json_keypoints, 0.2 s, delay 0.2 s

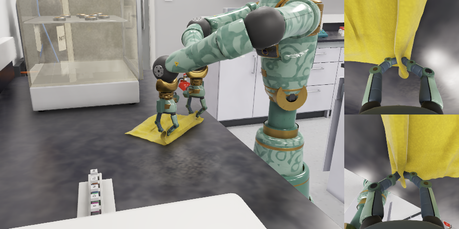R 321 145 25, 0 0 -100, 86 -50 0, 0, tips 0 -6 94, 0 4 94. L 409 286 24, 0 0 -100, -87 50 0, 0, tips 0 4 93, 0 -6 94. Camera 397 1079 355, 0 -94 -33, -100 0 0
{"right": {"points": [321.5, 144.9, 144.5, 312.3, 149.7, 24.5, 329.6, 139.7, 24.5], "thumb": [0.0, -5.7, 93.6], "index": [0.0, 3.9, 94.2]}, "left": {"points": [408.5, 286.5, 143.9, 399.9, 291.5, 23.9, 417.2, 281.4, 23.9], "thumb": [0.0, 4.2, 93.4], "index": [0.0, -5.9, 93.8]}}

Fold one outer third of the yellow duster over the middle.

{"right": {"points": [324.8, 142.1, 138.0, 315.7, 146.9, 18.0, 333.0, 136.8, 18.0], "thumb": [0.0, 15.3, 78.9], "index": [0.0, -26.1, 66.4]}, "left": {"points": [414.2, 283.4, 136.9, 405.8, 288.3, 16.9, 423.1, 278.3, 16.9], "thumb": [0.0, -15.8, 78.7], "index": [0.0, 23.1, 69.2]}}
